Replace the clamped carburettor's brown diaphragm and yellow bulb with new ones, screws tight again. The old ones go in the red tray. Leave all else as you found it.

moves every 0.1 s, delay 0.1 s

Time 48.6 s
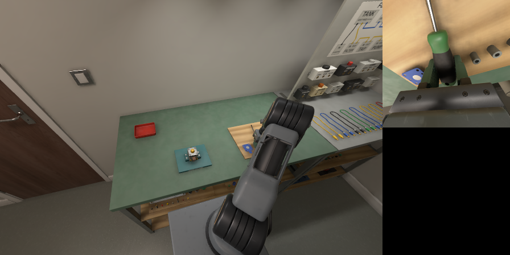C547 R599674376500600500600500496033e565569323 E485547

R497462497500500499500
R492453493498499499500
R478458480494497499500
R464471466490496498500
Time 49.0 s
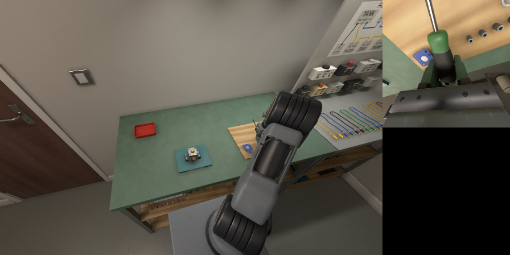C547 R596658374501600498600499497033e560561318 E485547

R456483459488496497500
R453488456487495498500
R453491455486495498500
R453491455486495498500
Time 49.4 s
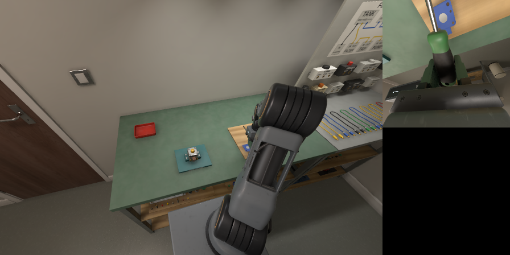C547 R577651356505598481600496505033e549549308 E485547

R452491455487495499500
R452490455487495499500
R452490455486496499500
R452491456486496499500
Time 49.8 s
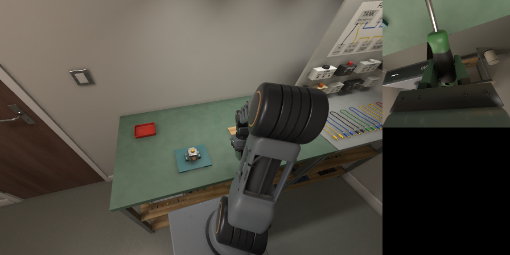C547 R556647338510592463599495513033e538542299 E485547

R452491456486496500500
R453490455486496500500
R454491456486496500500
R457495460487497500500
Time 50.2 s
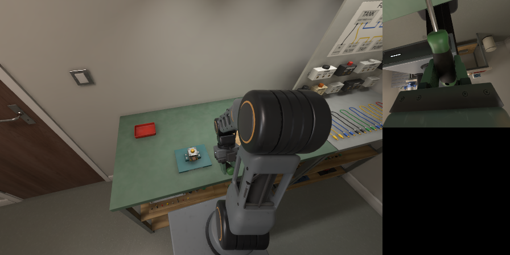C547 R535643319514583446598497520033e530539290 E485547

R470509473491498500500
R484522486495499501500
R493522500
R496514508
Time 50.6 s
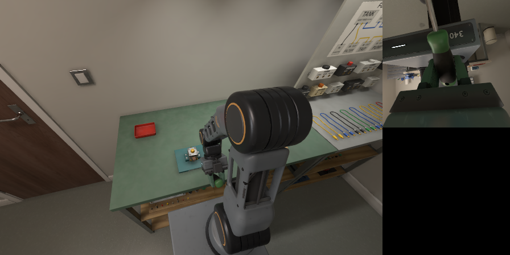C548 R524648309515576437597500524033e526540292 E485547

R497503511504500501500
R497494513508500502500
R496490517513500503500
R494489522515500504500
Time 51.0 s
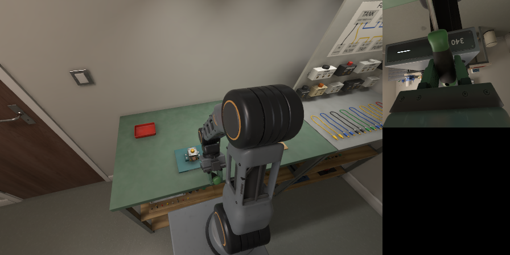C547 R523648314514580442597500523034e525541295 E485547

R494488523515500504500
R494489524516500504500
R493490527517500505500
R492491529517500505492
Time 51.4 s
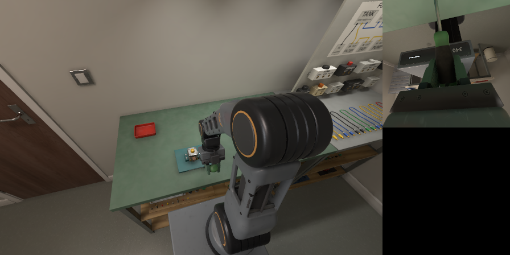C547 R521643324509592461597500523032e527538286 E485547

R492494530517500504500
R492496529517500504500
R493499528517500505500
R494501526516500505500
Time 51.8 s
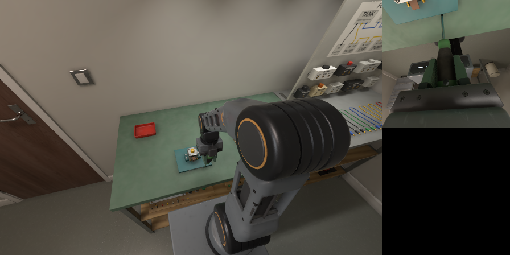C547 R518640335505598482597500523032e528537281 E485547

R495502522514500504500
R495503518511500503500
R497503511507500502500
hold
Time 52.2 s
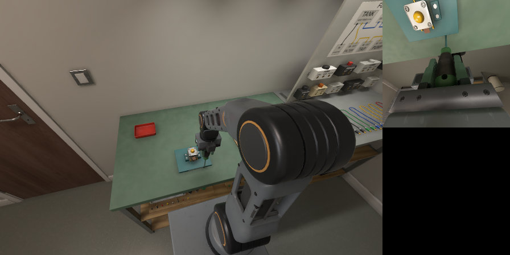C547 R516640343501600498597500523032e528537280 E485547

hold
R501497496502502500500
R502490492502506500500
R501483492501518500500
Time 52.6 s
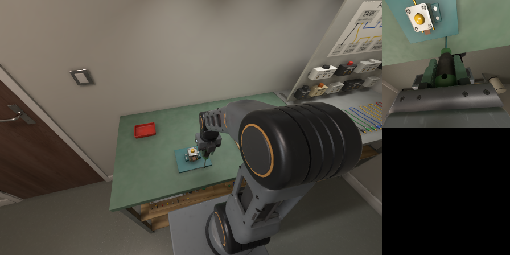C548 R516639342500600500598500521032e529537278 E485547

R501481496500533500500
R500480500500544500500
R500478500500551500500
R500476500499553500500
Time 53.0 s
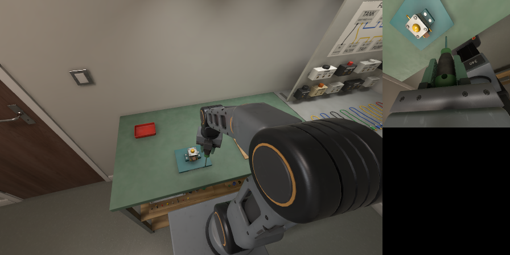C547 R517630341500600501595500469032e530536270 E485547

R500476501500554500500
R499479502500554500500
R497482504500554500500
R493488509500554500500
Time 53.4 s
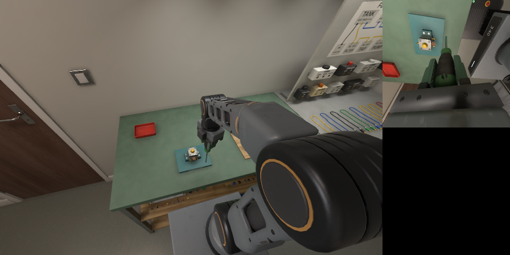C547 R516621341500600500544500410032e531537265 E485547

R489493514500554500500
R486497518500554500500
R485500520500554500500
R486501520500550500500
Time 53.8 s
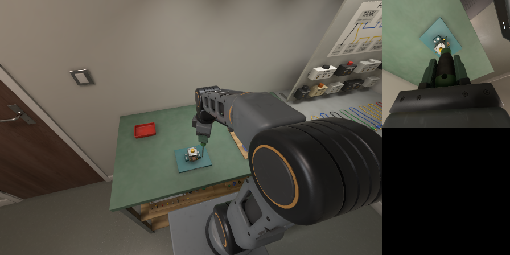C547 R511618348500600500465500406032e530536270 E485547

R487501517500545500500
R490501513500534500500
R493500509501523500500
R497500504501512500500
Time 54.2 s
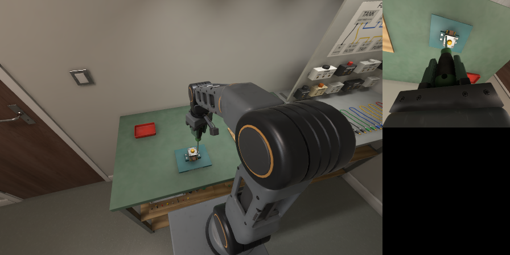C547 R507618354500600499419499442032e528537279 E485547

hold
hold
hold
R500503500
R499506500
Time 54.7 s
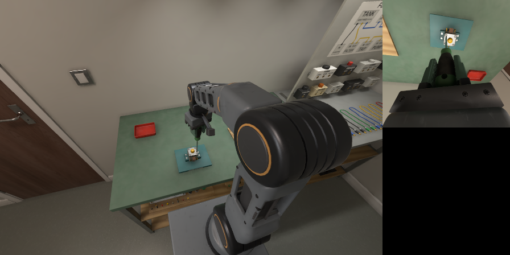C547 R506618355500600500415500447032e527537279 E485547

R499507500
R500505500
R500505500
R500506500
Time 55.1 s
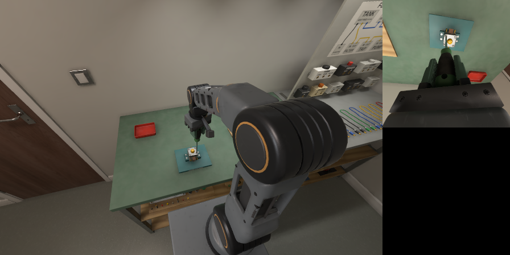C547 R506621355500600500415500447032e527537280 E485547

hold
hold
R500504500499476500500
R500504499499451500500
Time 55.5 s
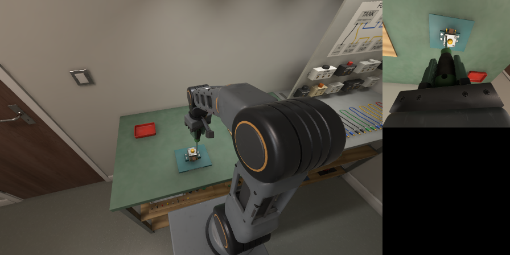C547 R506622355500600501415500447032e527537281 E485547

R500504499499441500500
R500504499500440500500
R500504499500440500500
R500504499499440500500
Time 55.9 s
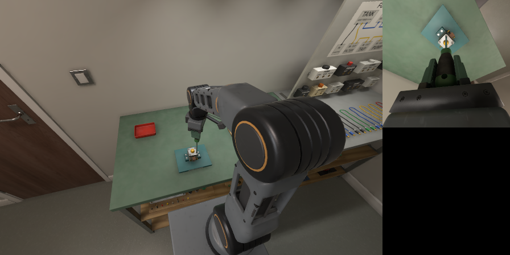C547 R506622355500600500478500402032e527537281 E485547

R500504499499440500500
R501503499500440500500
R501503499500440500500
R501503499500440500500
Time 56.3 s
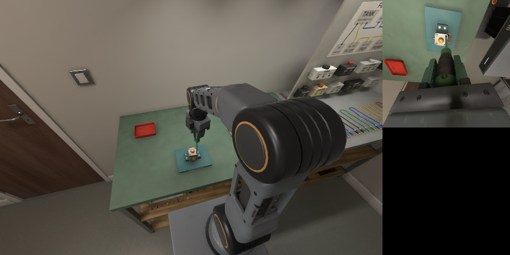C547 R506622354500600500562500421032e527537281 E485547

R501503500499440500500
R501503500499440500500
R501503500500440500500
R501503500500440500500
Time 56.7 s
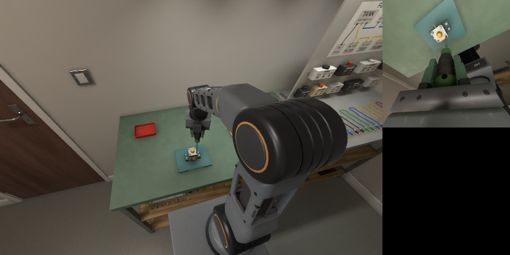C547 R506622354500600500600500498032e527537281 E485547

R501503500500440500500
R501503501499440500500
R501503501500440500500
R500503501500440500500
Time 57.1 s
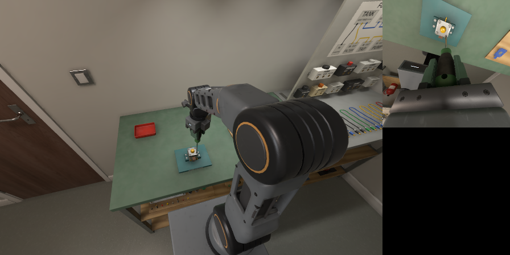C547 R506622354500600500564500577032e527537280 E485547

R500503501500440500500
R500503501500440500500
R500503501500440501500
R500503500500444501500
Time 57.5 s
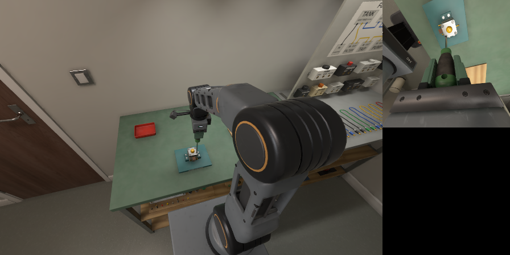C547 R506622355500600500481500598032e527537281 E485547

R499503500500465500500
R499503500500487500500
hold
hold
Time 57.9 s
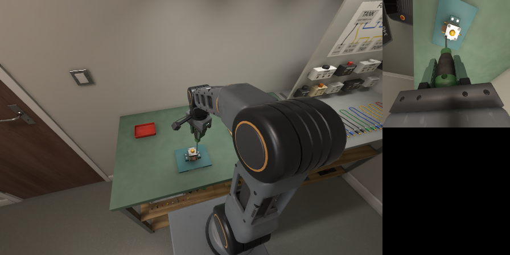C547 R506622355500600500433500575032e527537281 E485547

R500500500
R500498500500504500500
R500497499500525500500
R500498499500547500500
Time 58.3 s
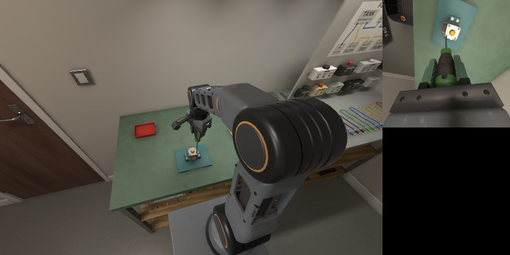C547 R506621355500600500438500579032e527537280 E485547

R500499499500557500500
R501500500500559500500
R500500499500559500500
R500500499500559500500
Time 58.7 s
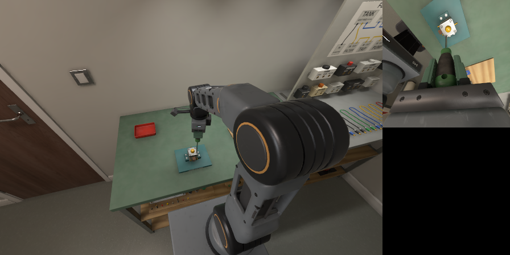C547 R507621355500600500518500598032e527537280 E485547

R499500499500559500500
R500500499500559500500
R499499500500559500500
R499499500500560500500
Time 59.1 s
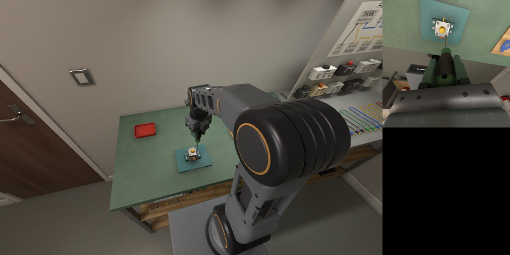C547 R506621354500600500587500549032e527537280 E485547

R499500500500560500500
R499500500500559500500
R499500500500559500500
R500500500500560500500
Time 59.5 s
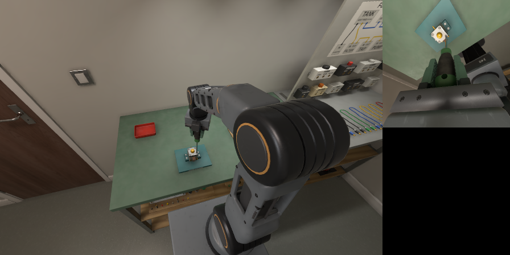C547 R506621354500600500593500463032e527537280 E485547

R500500501500560500500
R500500501500559500500
R499500501500559500500
R500499501500559500500
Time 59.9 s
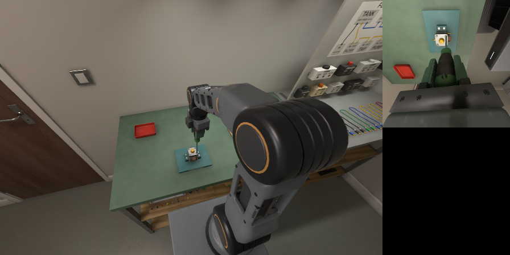C547 R506621354500600500530500404032e527537280 E485547

R500499501500559500500
R500500501500560499500
R500500501500560499500
R501500500500555500500
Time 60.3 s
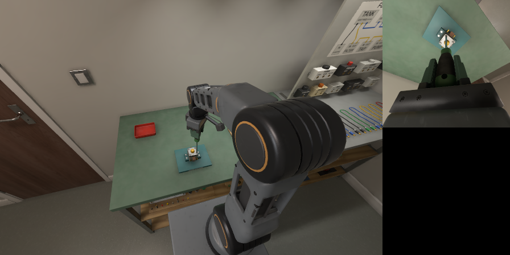C547 R506621355500600500444500417032e527537281 E485547

R501502500500535500500
R500505500
R500504500500502500500
R500503499
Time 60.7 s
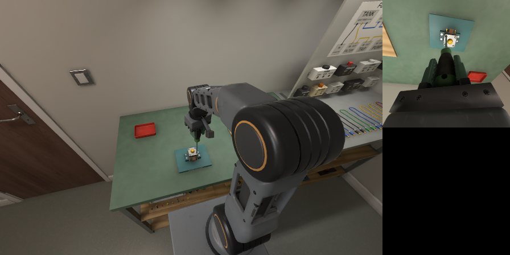C547 R506622355500600500415500447032e527537281 E485547

hold
hold
R500503500499475500500
R500503500499450500500
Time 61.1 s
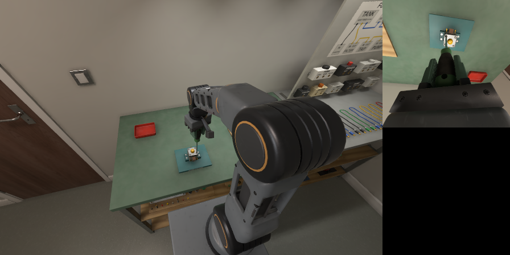C547 R506622355500600501417500444032e527537281 E485547

R500503499500440500500
R500503498500439500500
R500503499500439500500
R500503499499440500500
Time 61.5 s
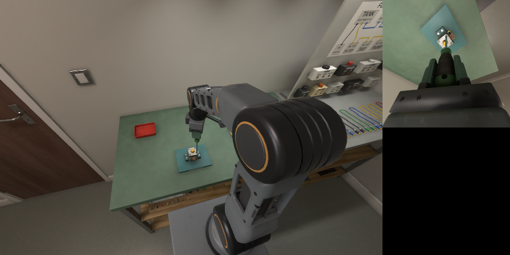C547 R506622355500600501489501401032e527537281 E485547

R500503499499440500500
R501503499500439500500
R501503499500439500500
R501503500500440500500
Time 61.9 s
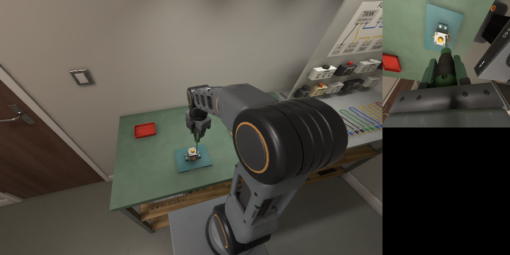C547 R506622354500600500570501429032e527537280 E485547

R501503500500440500500
R501503500500439500500
R501503500500439500500
R501503500500439500500
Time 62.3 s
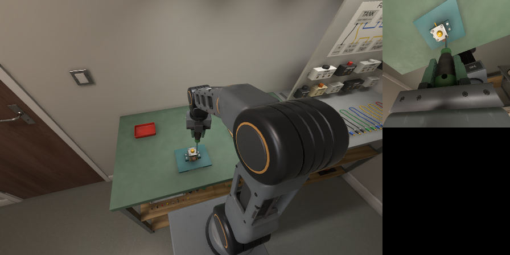C547 R506622354500600500600500510032e527537280 E485547

R501503501500439500500
R500503501500440500500
R500503501500440500500
R500503501500439500500
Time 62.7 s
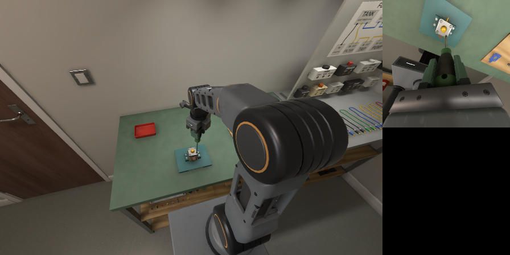C547 R506622354500600500556500583032e527537280 E485547

R500503501500439500500
R500503501500439500500
R500503501500439500500
R500503500500444500500
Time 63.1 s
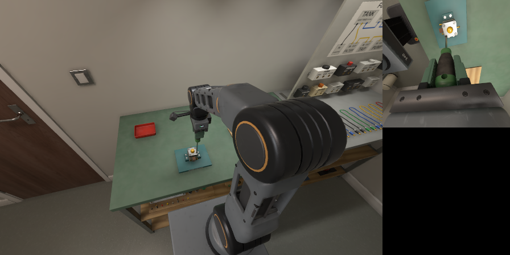C547 R507621355500600500470500595032e527537281 E485547

R500500500500464500500
R500498500500490500500
R500497500500522500500
R500498499500546500500
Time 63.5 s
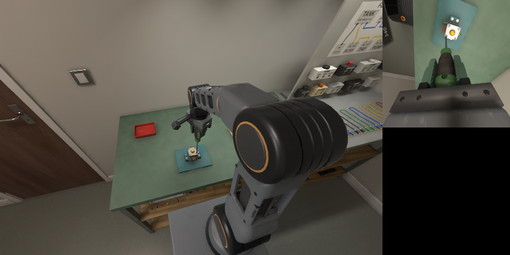C547 R507621355500600500438500579032e527537280 E485547

R500499499500557500500
R500500499500559500500
R500500499500559500500
R500500499500559500500
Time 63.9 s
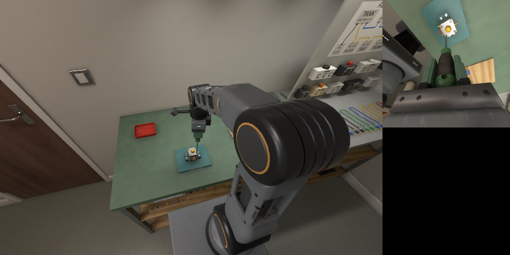C547 R507621354500600500517500598032e527537280 E485547

R500500500500560500500
R500500500500560500500
R499500499500559500500
R499500499500559500500
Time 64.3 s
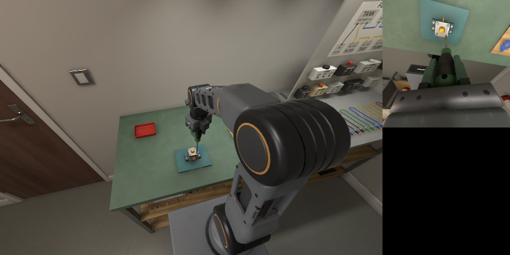C547 R506621354500600500588500548032e527537280 E485547

R499500500500559500500
R499500501500560500500
R499499500500560500500
R499499500500559500500
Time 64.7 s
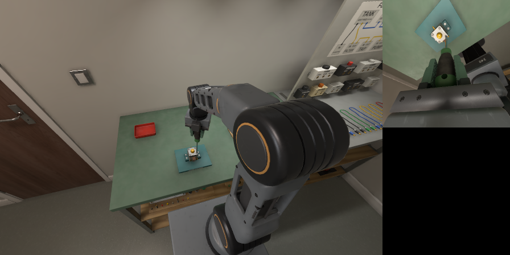C547 R506621354500600500593500462032e527537280 E485547

R500500500500559500500
R500500501500559500500
R500500501500560500500
R500500501500560500500
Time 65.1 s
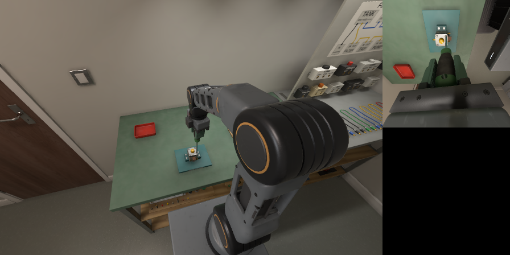C547 R506621354500600500530500405032e527537280 E485547

R500500501500559500500
R500499501500559499500
R500499501500559499500
R500500501500555500500
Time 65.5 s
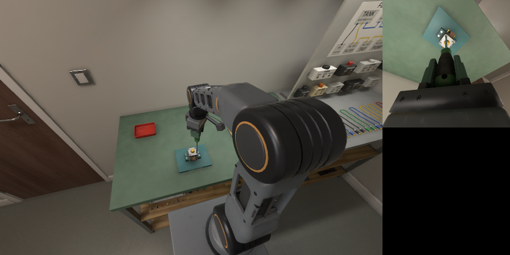C547 R506621355500600500445500417032e527537281 E485547

R501503500500535500500
R501505500500513500500
hold
hold
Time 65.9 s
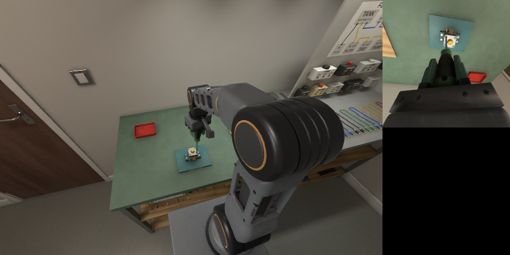C547 R506622355500600500415500447032e527537281 E485547

R500500500500500500500
hold
hold
R500502500
R500503500
hold
R500504500
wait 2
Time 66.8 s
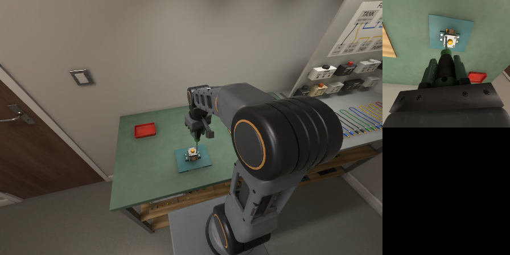C547 R506622355500600500415500447032e527537282 E485547

R500503499500476500500
R499503499500451500500
R499502499500441500500
R500502499500440500500
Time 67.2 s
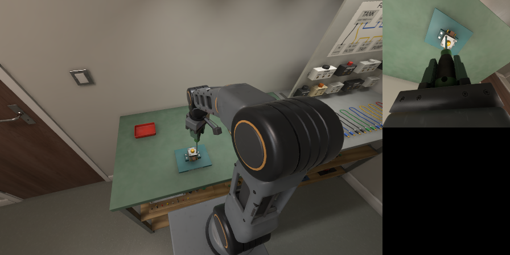C547 R506622355500600500447500415032e527537281 E485547

R500502499499440501500
R500502499499440501500
R500502499499440500500
R500502499500440500500
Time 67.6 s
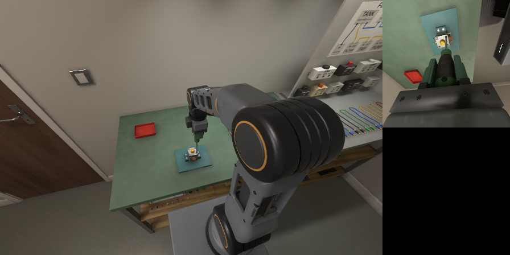C547 R506622355500600500533500406032e527537281 E485547

R501502499500440501500
R501502499499440501500
R501502499499440500500
R501502499499440500500
